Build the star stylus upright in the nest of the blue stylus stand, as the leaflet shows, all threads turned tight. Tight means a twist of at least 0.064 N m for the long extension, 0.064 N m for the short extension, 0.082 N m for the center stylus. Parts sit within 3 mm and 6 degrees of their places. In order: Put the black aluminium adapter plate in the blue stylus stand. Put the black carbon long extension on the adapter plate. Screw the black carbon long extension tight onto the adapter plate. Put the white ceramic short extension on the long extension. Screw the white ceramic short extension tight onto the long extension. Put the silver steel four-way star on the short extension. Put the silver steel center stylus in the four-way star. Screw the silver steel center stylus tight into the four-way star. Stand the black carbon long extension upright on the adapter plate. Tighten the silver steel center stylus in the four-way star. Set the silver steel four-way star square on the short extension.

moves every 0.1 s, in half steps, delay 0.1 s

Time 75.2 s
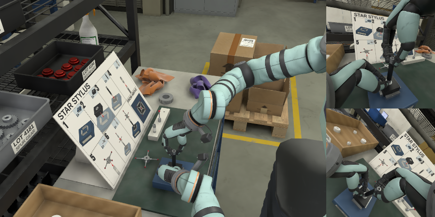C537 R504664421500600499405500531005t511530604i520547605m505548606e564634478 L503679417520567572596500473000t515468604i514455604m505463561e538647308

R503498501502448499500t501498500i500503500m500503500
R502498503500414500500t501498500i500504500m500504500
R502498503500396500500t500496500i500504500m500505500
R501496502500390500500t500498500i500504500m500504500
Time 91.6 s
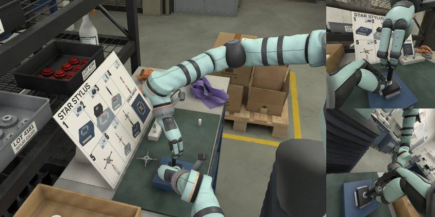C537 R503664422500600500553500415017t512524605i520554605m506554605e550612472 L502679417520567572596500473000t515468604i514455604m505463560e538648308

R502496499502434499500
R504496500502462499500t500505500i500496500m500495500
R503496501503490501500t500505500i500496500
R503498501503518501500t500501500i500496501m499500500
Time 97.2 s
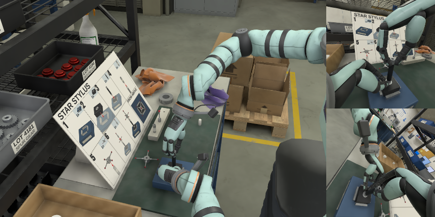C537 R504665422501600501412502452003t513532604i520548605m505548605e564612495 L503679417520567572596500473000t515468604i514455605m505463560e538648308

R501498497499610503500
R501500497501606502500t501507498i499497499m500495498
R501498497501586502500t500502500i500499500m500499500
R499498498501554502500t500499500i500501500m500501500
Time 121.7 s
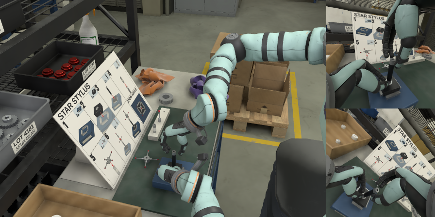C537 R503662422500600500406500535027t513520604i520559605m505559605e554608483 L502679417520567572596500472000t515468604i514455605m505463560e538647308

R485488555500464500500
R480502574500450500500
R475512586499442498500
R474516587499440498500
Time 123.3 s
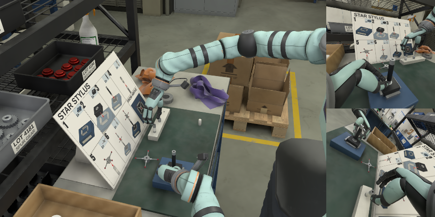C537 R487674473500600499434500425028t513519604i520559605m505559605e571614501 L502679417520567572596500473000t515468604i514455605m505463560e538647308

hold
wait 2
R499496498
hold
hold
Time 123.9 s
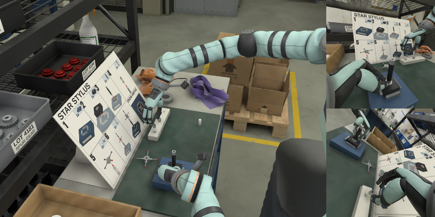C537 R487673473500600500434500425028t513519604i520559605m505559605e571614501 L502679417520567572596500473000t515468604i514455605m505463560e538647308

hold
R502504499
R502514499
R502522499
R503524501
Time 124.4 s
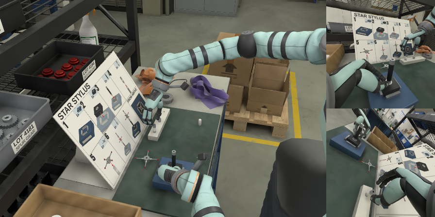C537 R487676473500600500434500425028t513519604i520559605m505559605e571616500 L502679417520567572596500473000t515468604i514455605m505463560e538647308

R503520501
R502514499
R500506500
R500500500503500501500
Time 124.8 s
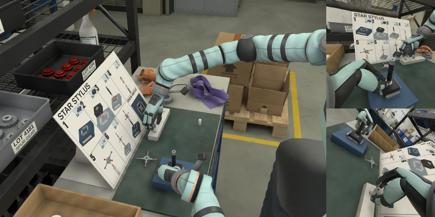C537 R487680473500600500434500425028t513519604i520559605m505559605e570618498 L502679417520567572596500473000t515468604i514455605m505463560e538647308

hold
Rt500503500i500498500m500497500
Rt500505500i500496500m500495500
Ri500496500
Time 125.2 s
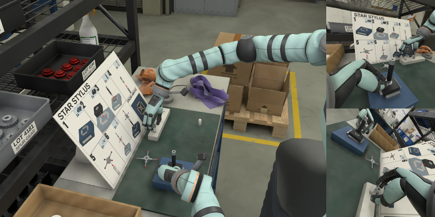C537 R487681473500600501434500425025t513520604i520558605m505558605e570618498 L502679417520567572596500473000t515468604i514455605m505463560e538647308

Rt500504500i500496500m500495500
Rt500504500i500496500m500495500
Ri500496500m500495500
Rt500504500i500496500m500495500
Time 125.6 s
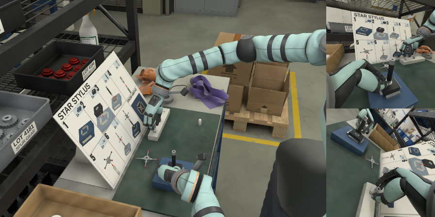C537 R487680473500600501434500425015t513525604i520553605m505552605e570618498 L502679417520567572596500473000t515468604i514455605m505463560e538647308

Rt500504500i500496500m500495500
Rt500504500i500495500m500495500
Rt500504500i500495500m500495500
Rt500499500i500495500m500499500
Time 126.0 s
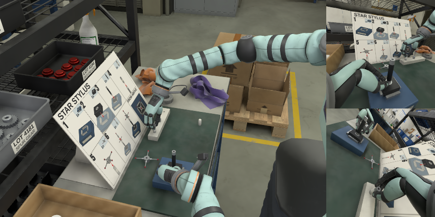C537 R487680473500600501434500425007t513529605i520549605m506547606e570618498 L502679417520567572596500473000t515468604i514455605m505463560e538647308

Rt500504499i500499500m500498499
Rt501510496i499497498m499496497
Rt501516495i499496498m499494497
Rt501514495i499495497
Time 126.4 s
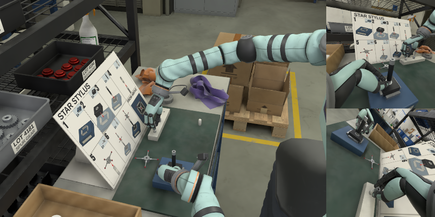C537 R487680473500600501434500425004t513530604i520548605m505545605e570618498 L502679417520567572596500473000t515468604i514455605m505463560e538647308

R502492499i498493497
R502486499m500494497
R502476499i498491497
R502466499m500496498
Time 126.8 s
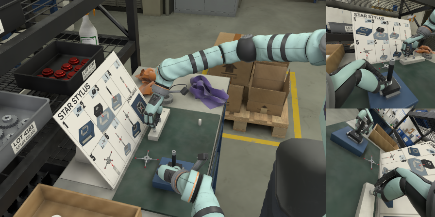C537 R487679473500600501434500425002t513532604i520549605m505543604e571617499 L502679417520567572596500473000t515468604i514455605m505463560e538647308

R502466499
R502472499
R502482499
hold
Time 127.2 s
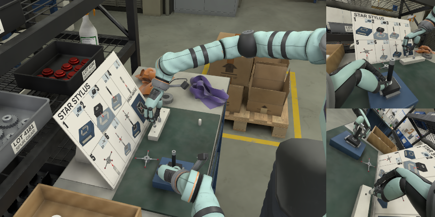C537 R487673473500600501434500425001t513532604i521548605m505543604e571614501 L502679417520567572596500473000t515468604i514455605m505463560e538647308

hold
hold
R507490480498494501500e499492503
R516478459497490502500
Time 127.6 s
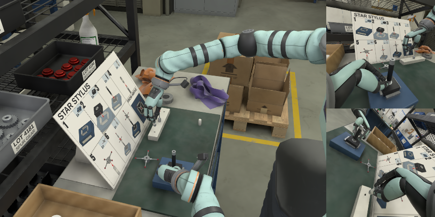C537 R488671470499600500437499423001t513532604i521548605m505543604e571613501 L502679417520567572596500473000t515468604i514455605m505463560e538647308

R523466436497486502500
R527456415497482502500m500498499
R530454407495478503500
R531454406495478503500
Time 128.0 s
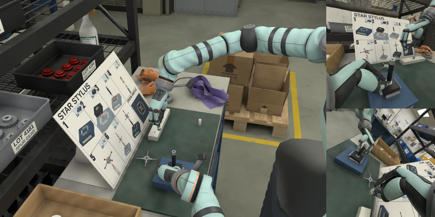C537 R493664454497600497446496416001t513532604i521548605m505543604e571610503 L502679417520567572596500473000t515468604i514455605m505463560e538648308

R531452406495478503500
R530452407494478501500i497490496
R530454407494478501500
R530458411495480503500e478484482
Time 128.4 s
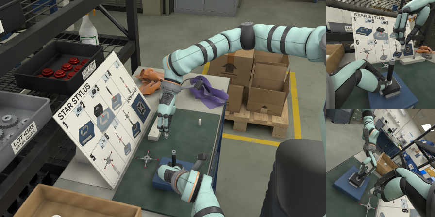C537 R499654433496600493461492408001t513532604i520549605m505543604e567607500 L502679417520567572596500473000t515468604i514455605m505463560e538648308

R525474428495484503500e480490481
R519492448496488500500
R510506473
R503514494498498501500
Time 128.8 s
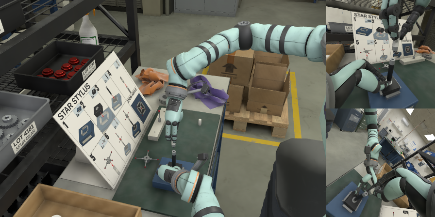C537 R503652422496599491469490405001t513532604i520549605m505543604e564606497 L502679417520567572596500473000t515468604i514455605m505463560e538647308

R503510501
hold
hold
R500498500
hold
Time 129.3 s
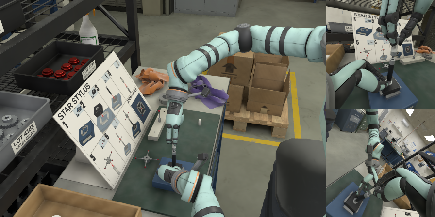C537 R503653422495599490470489405001t513532604i520549605m505543604e564607497 L502679417520567572596500473000t515468604i514455605m505463560e538647308

hold
R501498502
R501500502
R499504503
R500506500i498489496m500499500
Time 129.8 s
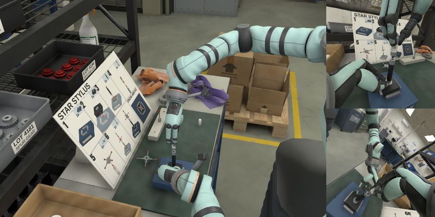C537 R503654422495599490470489405001t513532604i520549605m505543604e565608497 L502679417520567572596500473000t515468604i514455605m505463560e538647308

R502504499
R502504499
hold
R501500502
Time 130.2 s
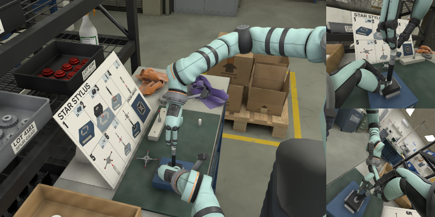C537 R503655422495599490470489405001t513532604i521548605m505543604e565609497 L502679417520567572596500473000t515468604i514454605m505463560e538647308

Lm500500501
R500500500
hold
R500500500502504499500
R499500498510524494500t501509497i497491496
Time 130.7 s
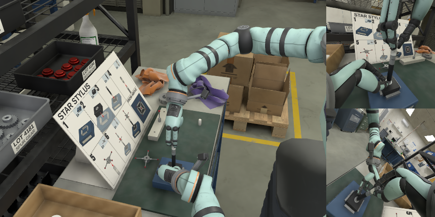C537 R503655422495599491469490406001t512532604i521548605m505543604e565608497 L502679417520567572596500473000t515468604i514454605m505463561e538647308

R501500497518548487500
R501502497515572489500
R503502498507592496500i498492497m501500501
R503502498500602500500
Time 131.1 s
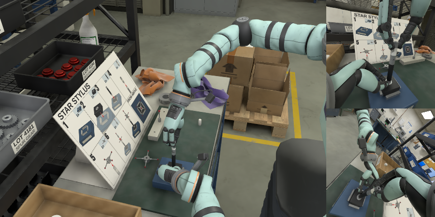C537 R503655422501600501432501426002t513531604i520548605m505542604e562598496 L503679417520567572596500473000t514468604i514454605m505463561e538647308

R503502498498606501500
R502502496498608501500
R501502495501606502500t501508498i498494498m500501501
R501502495503586501500t500503499i499498499m500501500
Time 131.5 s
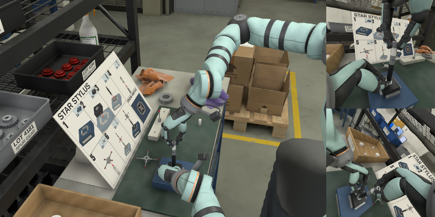C537 R504655422501600499400501498002t513531604i520548605m505542604e556598488 L503679417520567572596500473000t514468604i514454605m505463561e538647308

R501502495503564501500t500500499i500501500m500501500
R503502498500536500500t500499500i500501500m500502500
R502500499500512500500t500499500i500502500m500503501 Lt498501501
R503500501502502499500t500498500i500502500m500504501
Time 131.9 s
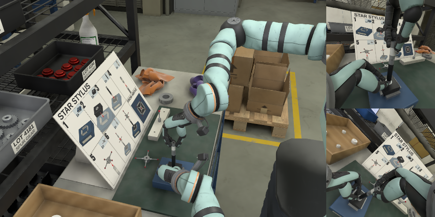C537 R503655421499600499407500537005t513529604i520549605m505542603e552596481 L502679417520567572596500473000t514468604i514454605m505463561e538647308

Rt500495500i500505500m500508501
R502500499m501512502
Rt500497500i500503500m501513502
R502498499500494500500
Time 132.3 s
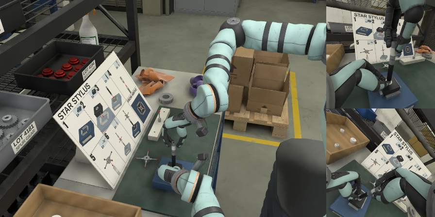C537 R503656421500600500407500537016t513525604i520554605m505551605e551596481 L502679417520567572596500473000t515468604i514454605m505463561e538647308

R503498501500474500500m500502500
R503498501499450498500m500498500
R501498502499422498500
R504498502499400498500
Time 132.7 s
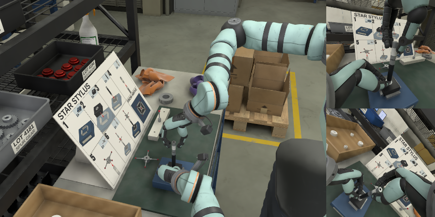C537 R504656421501600500401501511018t513524604i520554605m506555605e556599488 L502679417520567572596500472000t515468604i514454605m505463561e538647308

R504498502500390500500
R502496503498390501500
R499496503497392499500
R497496502497396499500
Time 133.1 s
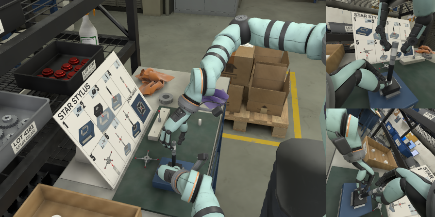C537 R504656421501600502424502435018t513524604i520554605m506554605e562599496 L502679417520567572596500473000t515468604i514454605m505463561e538647308

R496494500497394499500
R499496498497390499500
R501496497496390498500
R501496497496390498500
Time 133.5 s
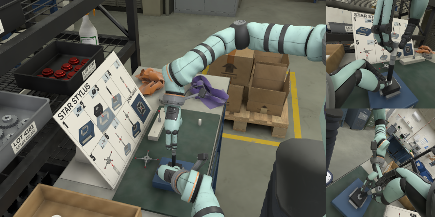C537 R503656422500600502495502400018t513524604i520554605m506554605e557605488 L502679417520567572596500473000t515468604i514454605m505463561e538647308

R501496497497388499500
R502496496500392500500t500502500i500497500m500497500
R502494496502412499500t500504500i500495500m500495500
R501494497502438499500i500495500m500495500e476502426
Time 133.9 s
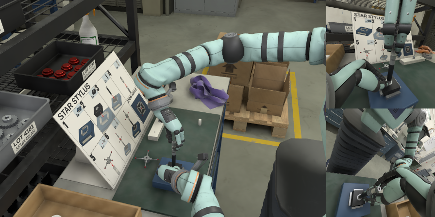C537 R503656421500600499569500427016t513525604i520553605m506553605e547605468 L502679417520567572596500473000t515468604i514454605m505463561e538647308

R502496499500466500500t500504500i500495500m500495500
R503498501502492499500t500504500i500495500m500495500
R504498502503522501500i500494500m500495500
R504498502501548502500t500499500i500500499m500494500
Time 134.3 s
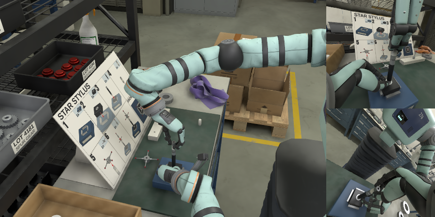C537 R503655421501600500581499441007t513528604i520548606m506547605e547606466 L502679417520567572596500473000t515468604i514454605m505463561e538647308

R504498502500576500500t501503499i499497499m499499499
R504500502500598500500t502508497i499496498m499499498
R504500502500608500500t502513496i499494498m499498497
R504498502498610501500
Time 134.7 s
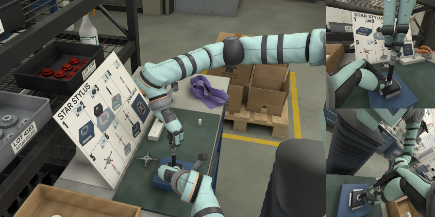C537 R503656421500600502531502405004t512529604i520547605m505545605e555610483 L502679417520567572596500473000t515468605i514454605m505463561e538647308

R503498501498610501500
R504498500498612501500t504509497i498495498m500497499
R505498497498610501500e526478538
R505500497498608501500t505509497
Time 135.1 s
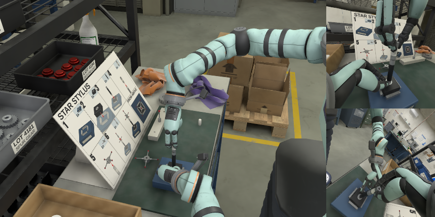C537 R504656421501600502450502413002t510531604i521547605m505545604e563606495 L502679417520567572596500472000t515468605i514454605m505463561e538647308

R504500495498610501500
R502500496499612503500
R501500495499612503500
R501500495499606503500t504507498i499495498m500498499
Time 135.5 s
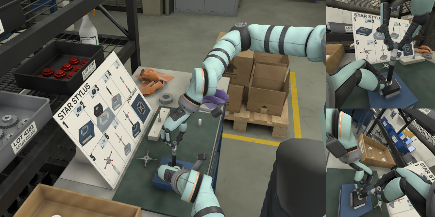C537 R504656421501600500402501479002t511531604i520547605m505544604e559605491 L502679417520567572596500473000t515468605i514454605m505463561e538647308

R500500496501586502500t501502500i500498500m500499500
R501500497503560501500t500499500i499500500m500501500
R503498498503512501500t500498500i500501500
R503500501502464499500t500498500i500502500m500502500
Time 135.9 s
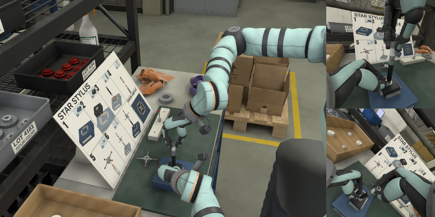C537 R504656420500600500405500532004t511530604i521548606m505545604e554604483 L502679417520567572596500472000t515468605i514454605m505463561e538647308

R504500502500426500500t500497500i500502499m500503500
R504498502500402500500t500496500i500504499m500505500
R504498502499392498500t500498500i499503499m500505500
R501498502497390499500m500505501
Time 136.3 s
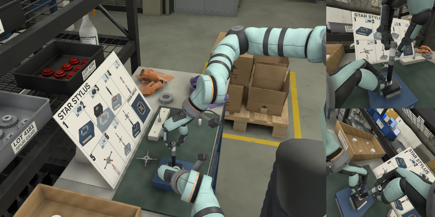C537 R504656421501600501404502473011t511527604i521552605m505548603e561606494 L502679417520567572596500473000t515468605i514454605m505463561e538647308

R500496500496390500500i499501500
R498496501497390499500
R497496502498392501500m500501500
R500496500497390499500t501499500m500502500
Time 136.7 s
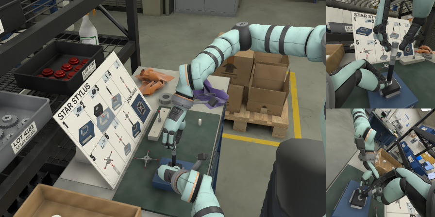C537 R504656421500600502455502411014t511526604i520554605m505552605e562607494 L502679417520567572596500473000t515468605i514454605m505463561e538647308

R502496499499390498500
R501496497499390498500m501502501
R501496497499388498500t501499501
R502496499500392500500t501501501i500498501m501499501
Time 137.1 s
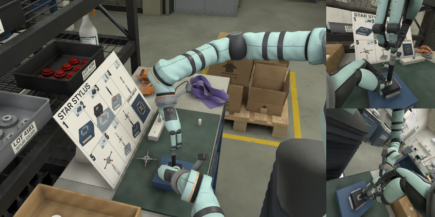C537 R503656421500600500536500407016t512525604i520554605m505554605e552609478 L502679417520567572596500473000t515468605i514454605m505463561e538647308

R502496499502412499500t501503500i500496500m500495500
R500496500502438499500t501505500i500495500
R501496502503466501500t500505500i500494500m500494500
R503496501503492501500t500504500i500495500m500495500
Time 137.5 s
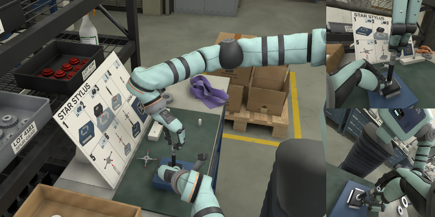C537 R503655421500600499581499442010t513528604i520550605m505550605e546606464 L502679417520567572596500473000t515468605i514454605m505463561e538647308

R503498501503522501500t500501500i500499500m500495500
R504498502502548499500t500499500m500494500
R504498502500576500500t501505499i499496499m500499499
R504500502500598500500t501510497i499494498m500498498
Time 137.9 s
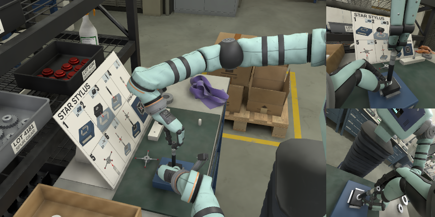C537 R503655421500600501565500424007t512528605i520549606m506544606e550608473 L502679417520567572596500473000t515468605i514454605m505463561e538647308

R505500504500608500500t502514496i499493498m499498497e549508594
R504498502498610501500m499497498
R505498501498610501500t504511496i499494498m499496498
R504498500498610501500t505510497i499493498m500497499
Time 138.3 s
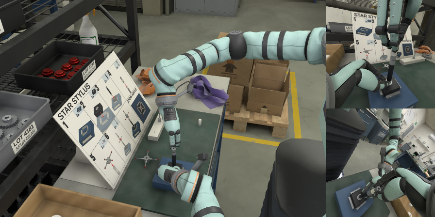C537 R503656421501600502479502402002t510531604i520547606m505544604e560607492 L502679417520567572596500473000t515468605i514454605m505463561e538647308

R503500498498608501500
R505500497498604501500
R506500494500606500500
R503500494498610501500t506510496i497493497e479506475
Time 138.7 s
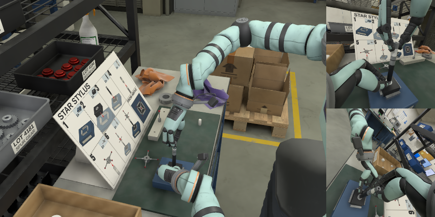C537 R504656421502600501415502448001t510531604i521547606m505543604e562601495 L502679417520567572596500473000t515468605i514455605m505463561e538647308

R500500496499612503500
R501500497501608502500t506508498i498494498m500499500
R501500497504590502500t502503499i500497499
R500500496504566502500t499499500i501499500m500501500
